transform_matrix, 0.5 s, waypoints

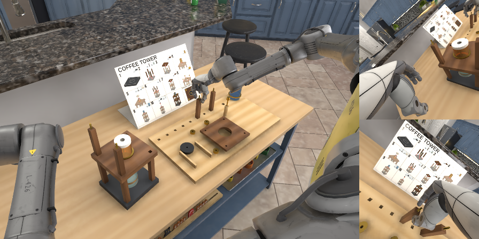R 646 -401 136, 0 0 -100, 97 -25 0, 16, tips 15 28 134, 16 74 136, 7 47 80, -11 43 71. L 726 286 262, 0 0 -100, -77 64 0, 60, tips 12 -13 134, 26 -89 135, 7 -89 135, -11 -44 71. Base. Camera 186 463 836, 42 -64 -65, -83 -56 2
right matrix: 0.255 0.967 -0.001 0.646 0.967 -0.254 0.002 -0.401 0.002 -0.001 -1.000 0.136; gripper: 0.016; thumb: 0.015 0.028 0.134; index: 0.016 0.074 0.136; middle: 0.007 0.047 0.080; ring: -0.011 0.043 0.071
left matrix: -0.635 -0.772 -0.002 0.726 -0.772 0.635 0.004 0.286 -0.002 0.004 -1.000 0.262; gripper: 0.060; thumb: 0.012 -0.013 0.134; index: 0.026 -0.089 0.135; middle: 0.007 -0.089 0.135; ring: -0.011 -0.044 0.071
base: 0.000 0.000 0.000

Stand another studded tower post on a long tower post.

right matrix: 0.255 0.967 0.002 0.646 0.967 -0.255 0.002 -0.401 0.002 0.002 -1.000 0.120; gripper: 0.000; thumb: 0.017 0.038 0.134; index: 0.018 0.062 0.136
left matrix: -0.634 -0.773 -0.002 0.726 -0.773 0.634 0.002 0.286 0.000 0.003 -1.000 0.262; thumb: 0.013 -0.012 0.134; index: 0.025 -0.089 0.135
